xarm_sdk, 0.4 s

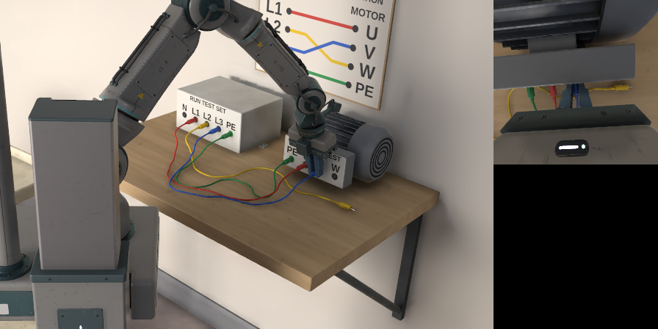R 332 -511 56, 20 -21 -96, -72 -69 0, 11. Base. Camera -1280 -162 863, 89 -10 -44, -8 -100 5
arm.set_servo_cartesian([332.0, -511.0, 56.4, 180.0, -16.6, -46.1])
arm.set_gripper_position(84)
base.move(0.0, 0.0, 0.0)

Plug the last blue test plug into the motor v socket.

arm.set_servo_cartesian([331.5, -510.4, 57.2, 180.0, -16.6, -46.2])
arm.set_gripper_position(185)
